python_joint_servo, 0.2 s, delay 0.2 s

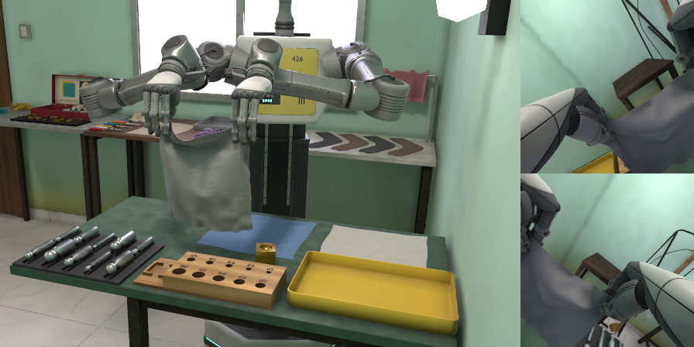R joints 44 63 -35 130 29 -93 72, 648 -310 1073, 30 -7 -95, 93 -22 31, 0, tips 17 43 135, 26 55 136, 6 51 135, -11 51 132. L joints 78 20 -64 97 27 -84 74, 705 -132 1073, 30 -7 -95, -93 22 -31, 0, tips 17 -44 135, 25 -54 136, 6 -52 136, -11 -51 132. Torso joints 698. Base. Camera 1780 -116 1303, -96 3 -28, 2 100 2
right.servo_j([0.775, 1.096, -0.609, 2.265, 0.513, -1.615, 1.249])
right.gripper.move(0.000)
right.move_thumb(0.017, 0.043, 0.135)
right.move_index(0.026, 0.055, 0.136)
right.move_middle(0.006, 0.051, 0.135)
right.move_ring(-0.011, 0.051, 0.132)
left.servo_j([1.362, 0.341, -1.112, 1.692, 0.474, -1.468, 1.295])
left.gripper.move(0.000)
left.move_thumb(0.017, -0.044, 0.135)
left.move_index(0.025, -0.054, 0.136)
left.move_middle(0.006, -0.052, 0.136)
left.move_ring(-0.011, -0.051, 0.132)
torso.move(0.698)
base.move(0.000, 0.000, 0.000)

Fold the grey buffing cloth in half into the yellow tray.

right.move_thumb(0.020, 0.063, 0.127)
right.move_index(0.022, 0.042, 0.131)
right.move_middle(0.006, 0.046, 0.133)
right.move_ring(-0.011, 0.052, 0.132)
left.move_thumb(0.019, -0.065, 0.128)
left.move_index(0.022, -0.043, 0.131)
left.move_middle(0.006, -0.047, 0.133)
